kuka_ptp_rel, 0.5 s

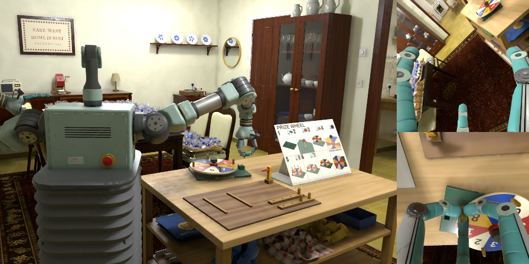R joints -29 118 -2 77 -78 78 60, 386 -638 115, -1 0 -100, 11 99 0, 6, tips 0 -11 132, 10 4 132, -10 6 132. L joints 33 60 11 106 -93 102 -166, 437 310 317, 39 -85 -35, -92 -33 -21, 142, tips 0 82 147, 71 -41 147, -71 -41 147. Torso joints 317. Base. Camera -1226 -270 572, 97 -9 -20, -8 -100 2

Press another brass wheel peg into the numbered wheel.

R: PTP_REL {A1 -25.09, A2 14.36, A3 16.04, A4 -18.63, A5 12.00, A6 1.76, A7 -1.62}
R: GRIP(7.5)
L: PTP_REL {A1 -0.07, A2 0.02, A3 0.19, A4 0.28, A5 0.02, A6 -0.03, A7 0.23}
